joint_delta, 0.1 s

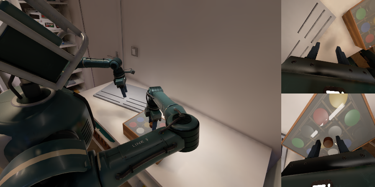R joints 95 6 -103 80 -83 79 -92, 462 36 948, -1 0 -100, -26 -97 0, 50. L joints 92 76 -88 117 90 -81 12, 423 317 1012, 19 -12 -97, -50 -87 0, 53. Torso joints 418. Base. Camera 127 -414 1500, 42 74 -53, 88 -48 2

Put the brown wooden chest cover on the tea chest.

R509502507502507509500500 B500500500
